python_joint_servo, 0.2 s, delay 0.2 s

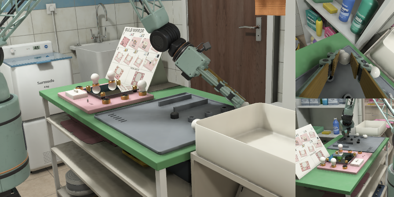R joints 39 44 110 -142 28 -35, 725 -682 59, 38 -67 -64, -76 -62 20, 36. Torso joints 51. Base. Camera -170 -1557 430, 50 82 -27, 84 -54 -7
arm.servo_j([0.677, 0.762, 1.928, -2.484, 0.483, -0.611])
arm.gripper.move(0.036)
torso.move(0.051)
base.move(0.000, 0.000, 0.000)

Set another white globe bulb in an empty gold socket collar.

arm.servo_j([0.662, 0.641, 1.944, -2.272, 0.405, -0.890])
arm.gripper.move(0.029)
